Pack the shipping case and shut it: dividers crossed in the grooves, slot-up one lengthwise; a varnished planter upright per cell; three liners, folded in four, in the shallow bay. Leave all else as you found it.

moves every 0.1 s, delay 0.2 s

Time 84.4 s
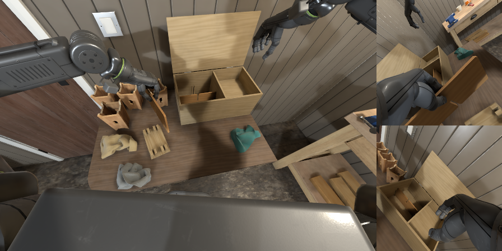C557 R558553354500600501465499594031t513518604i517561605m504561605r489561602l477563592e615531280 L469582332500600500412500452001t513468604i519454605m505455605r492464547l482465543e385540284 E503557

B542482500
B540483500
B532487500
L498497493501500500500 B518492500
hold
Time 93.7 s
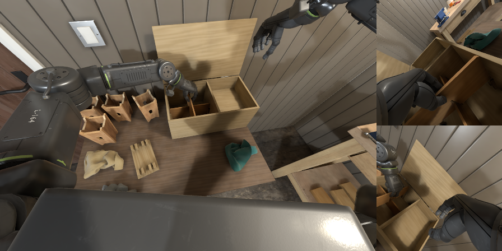C558 R558554353500600500465500594031t513518604i517561605m504561605r489561602l477563592e614531277 L503616361501600506402502482001t513468604i520455605m506455605r492464547l482465543e421558312 E503557

L499510499
hold
L499503499
hold
hold
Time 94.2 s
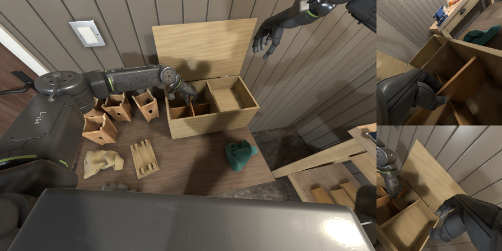C558 R558554353500600500465500594031t513518604i517561605m504561605r489561602l477563592e614531277 L503620361501600506402502482001t513468604i520455605m506455605r492464547l482465543e422560312 E503557

hold
L500502498
L500505498
L500508498
L499508499
L499506499
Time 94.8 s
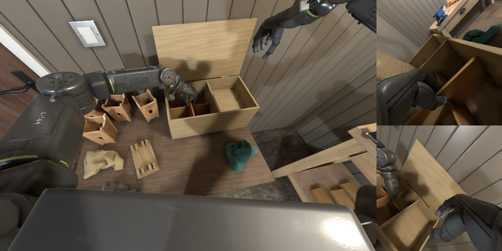C558 R558554353500600500465500594031t513518604i517561605m504561605r489561602l477563592e614531277 L503622361501600506402502482001t513468604i520455605m506455605r492464547l482465543e422561312 E503557

hold
Lt503484493
hold
hold
Lt501491497i499505498m499504498
Lt499500500i499500500m500501500
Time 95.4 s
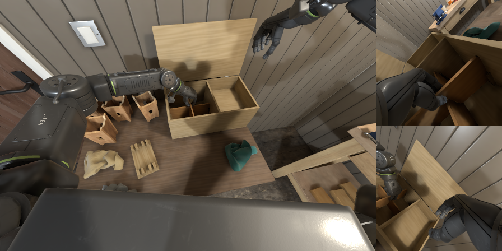C558 R558554354500600500465500594031t513518604i517561605m504561605r489561602l477563592e614531278 L503624361501600506402502482003t513469604i520454606m506454605r492464547l482465543e422562312 E503557

Lt500501500i500499500m500499500
Lt500502500i500498500m500498500
Lt500502500i500498500
Lt500502500i500497500m500497500
Lt500506500i500493500m500493500r500500502l500500502
Lr500501503l500501502
Lr500501506l500502505
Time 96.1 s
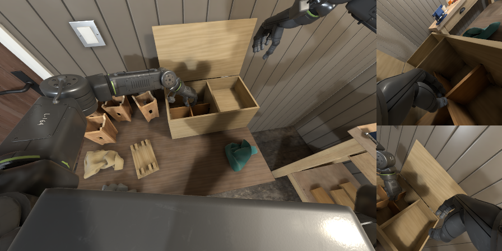C558 R558554354500600500465500594031t513518604i517561605m504561605r489561602l477563592e614531278 L503624361501600506402502482013t513473604i520448605m506448605r492465548l482465544e422562312 E503557

Lt500503500r500501505l500501503
hold
Ll501500501
Lr500500502
Lm499500500l500500501
Ll500500501
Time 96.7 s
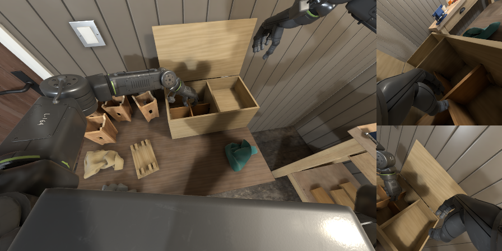C558 R558554354500600500465500594031t513518604i517561605m504561605r489561602l477563592e614531278 L503624361501600506402502482019t513477604i520445606m505445605r492466555l482467548e422562312 E503557

Ll500500501
L499498499l500500501
L499494499l500500501
L499488499t500500501l500500501e500492501
L500480499t500499501e499487501
L499472498
L498467497
L496464497i500499500m500499500
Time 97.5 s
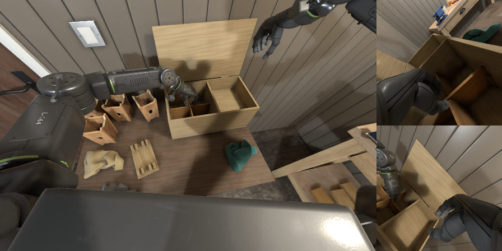C558 R558554354500600500465500594031t513518604i517561605m504561605r489561602l477563592e614531277 L503620361501600506402502482019t513477605i520445606m505445605r492466555l482467550e421559312 E503557

L491466494499495500500
L484468492499490500500t499502500i500498500m500498500
L476469489498485500500i500499500e474475488
L471468486497482500500i500499500e471473485
L468468485497481500500i500499500m500499500e470472482
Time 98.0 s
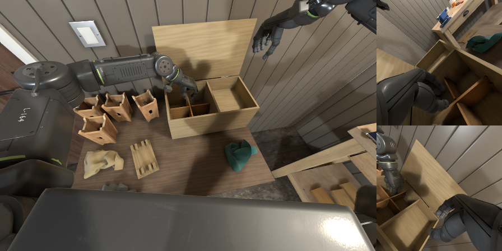C558 R558554353500600500465500594031t513518604i517561605m504561605r489561602l477563592e614531277 L498605359501600505404502473021t513478605i520444606m505444605r492466555l482467550e415550310 E503557

L466468484497480500500t500501500m500498500
L465471484497480500500t500502500i500498500
L464474484497479500500
L466480486497479499500
L469486488498479499500
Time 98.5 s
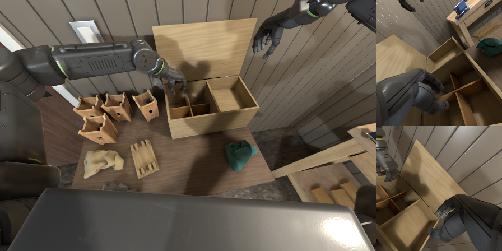C558 R558554354500600500465500594031t513518604i517561605m504561605r489561602l477563592e614531278 L486594354500600502414501449025t512479605i520442606m505442605r492466555l482467550e402540301 E503557

L471492489499480500500
L472495489500480500500
L472498489500480501500
L472498490500480500500
L473499491500481500500
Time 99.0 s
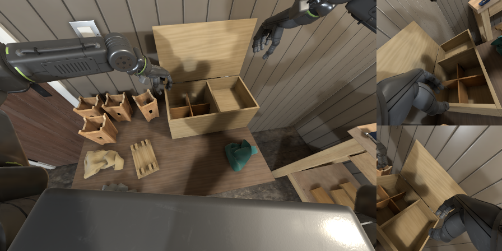C558 R558554354500600500465500594031t513518604i517561605m504561605r489561602l477563592e614531278 L472589349501600500435501424026t512480605i520441606m505442605r492466555l482467550e392538292 E503557

L475500492500483500500
L480500492500486500500e491498488
L484500494500488501500
L488499495499492501500
L492499496499494501500
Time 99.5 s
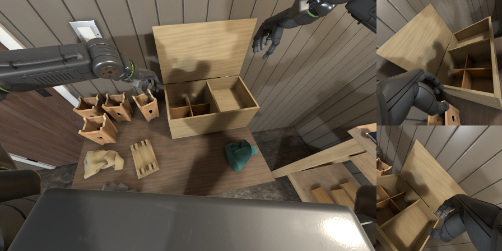C558 R558554354500600500465500594031t513518604i517561605m504561605r489561602l477563592e615531278 L463589346501600501453501412026t512480605i520441606m505442605r492466555l482467550e387538286 E503557

hold
L498500498
L499500499
hold
hold
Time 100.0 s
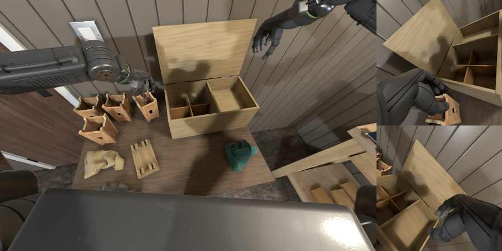C558 R558554354500600500465500594031t513518604i517561605m504561605r489561602l477563592e614531278 L460589345500600500459500409026t512480605i520441606m505442605r492466555l482467550e386538285 E503557

L498501500501501499500
L496502501502503499500
L492505503502505498500
L488508506503507498500
L484511508504509497500
L481514510505512496500
L477516512506514496500
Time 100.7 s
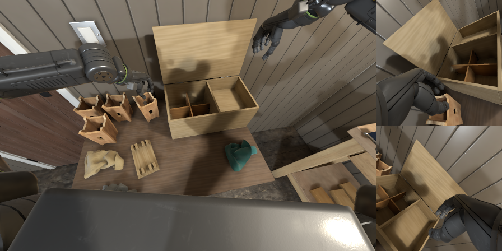C558 R558554354500600500465500594031t513518604i517561605m504561605r489561602l477563592e614531278 L457592347502600503452503412026t512480605i520441606m505442605r492466555l482467550e383541282 E503557

L474519514506516495500
L472520515506517495500
L472521516507517494500
L472521516507517495500
L473520515507516495500
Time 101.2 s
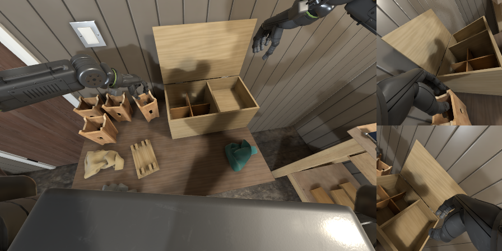C558 R558554354500600500465500594031t513518604i517561605m504561605r489561602l477563592e615531278 L447600354511599509435514426026t512480605i520441606m505442605r492466555l482467550e380547276 E503557

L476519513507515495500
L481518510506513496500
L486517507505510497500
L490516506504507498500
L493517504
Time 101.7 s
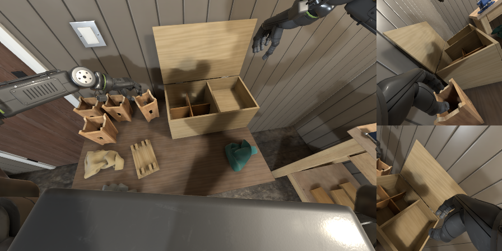C558 R558554354500600500465500594031t513518604i517561605m504561605r489561602l477563592e615531278 L438608359520597514422524442026t512480605i520441606m505442605r492466555l482467550e380553276 E503557

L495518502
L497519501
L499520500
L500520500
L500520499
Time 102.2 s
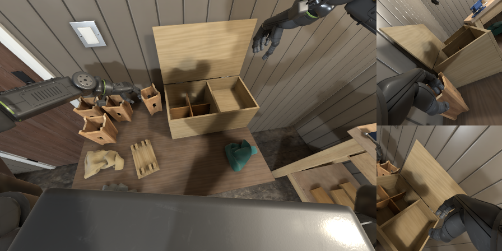C558 R558554354500600500465500594031t513518604i517561605m504561605r489561602l477563592e615531278 L436615361521597515421526445026t512480605i520441606m505442605r492466555l482467550e381557277 E503557

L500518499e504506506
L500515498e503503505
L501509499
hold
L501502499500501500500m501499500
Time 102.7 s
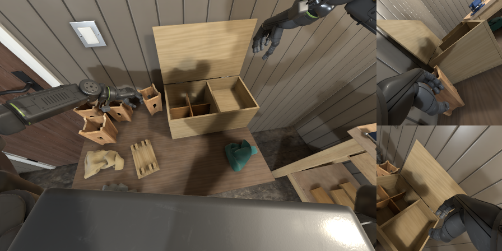C557 R558554354500600500465500594031t513518604i517561605m504561605r489561602l477563592e615531278 L436622361521596515421526445026t512480605i520441606m505442605r492466555l482467550e382559279 E503557

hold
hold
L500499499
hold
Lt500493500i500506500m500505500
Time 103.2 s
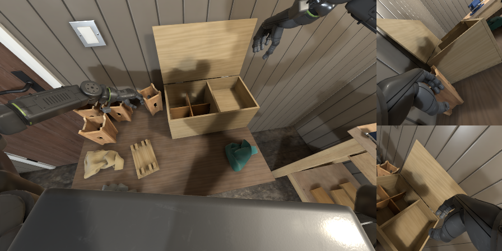C558 R558554354500600500465500594031t513518604i517561605m504561605r489561602l477563592e615531278 L436623361522596515420526446026t512480605i520441606m506441605r492466555l482467550e382560279 E503557

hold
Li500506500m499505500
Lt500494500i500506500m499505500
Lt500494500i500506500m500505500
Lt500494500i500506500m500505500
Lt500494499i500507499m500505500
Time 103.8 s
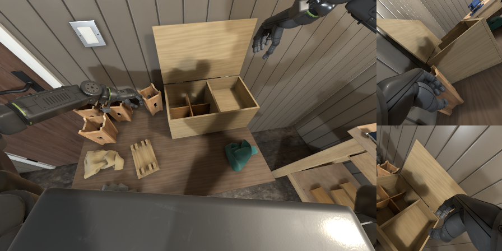C558 R558554354500600500465500594031t513518604i517561605m504561605r489561602l477563592e615531278 L436623361522596515420526446011t512472605i520449606m505448605r492466555l482467550e382560279 E503557

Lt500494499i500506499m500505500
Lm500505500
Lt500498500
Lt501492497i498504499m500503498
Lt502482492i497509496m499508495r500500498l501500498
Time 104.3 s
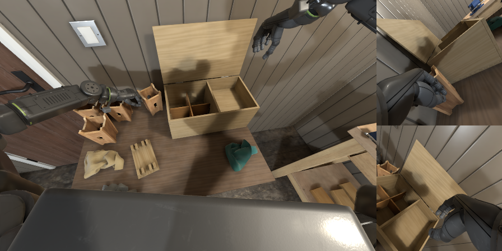C558 R558554354500600500465500594031t513518604i517561605m504561605r489561602l477563592e615531278 L436623361522596515420526446000t512464604i520457605m505456605r492466555l482467550e382560279 E503557

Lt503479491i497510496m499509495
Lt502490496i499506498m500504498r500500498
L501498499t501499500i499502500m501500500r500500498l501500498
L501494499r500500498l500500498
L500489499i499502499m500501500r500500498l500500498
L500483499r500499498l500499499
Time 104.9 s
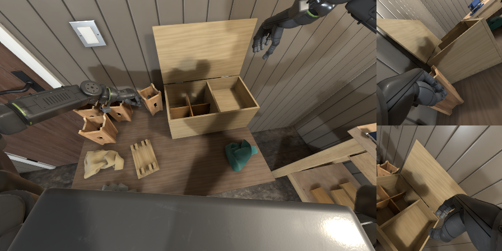C558 R558554354500600500465500594031t513518604i517561605m504561605r489561602l477563592e615531278 L436623361522596515420526446000t512462604i520458606m505456605r492466552l483467547e382559279 E503557

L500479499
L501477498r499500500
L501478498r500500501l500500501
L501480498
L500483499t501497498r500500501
